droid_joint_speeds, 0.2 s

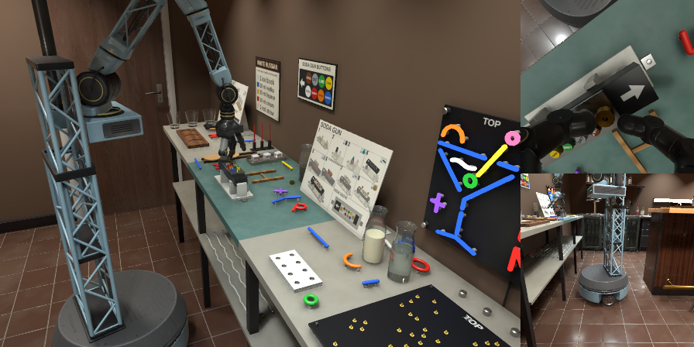R joints 38 33 7 129 -12 18 -61, 476 -261 1012, 0 0 -100, 77 64 0, 22, tips 0 -24 158, 30 123 158, 0 21 160, -30 122 160. Torso joints 680. Base. Camera -292 -1566 1554, 54 76 -37, 81 -58 0

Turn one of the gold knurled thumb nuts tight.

[0.38, 0.03, 0.45, 0.01, -0.80, 0.06, -1.32, 0.85, 0.000, 0.000, 0.000, 0.000, 0.000, 0.000, 0.000, 0.000, 0.000, 0.000, 0.000, 0.000, 0.000, 0.000, 0.000, 0.00]
